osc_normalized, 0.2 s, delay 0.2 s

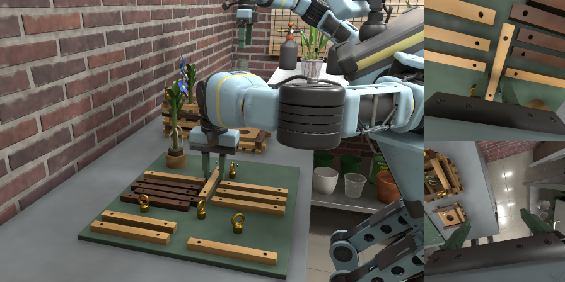R 534 -284 287, 0 0 -100, 0 -100 0, 110. L 478 308 29, 0 0 -100, 100 1 0, 28. Base. Camera 253 1066 433, 27 -89 -36, -96 -29 0

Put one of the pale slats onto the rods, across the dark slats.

[0.000, 0.000, 0.000, 0.000, 0.000, 0.000, -1.00, 0.000, 0.000, 0.000, 0.000, 0.000, 0.000, 1.00, 0.000, 0.000, 0.000]
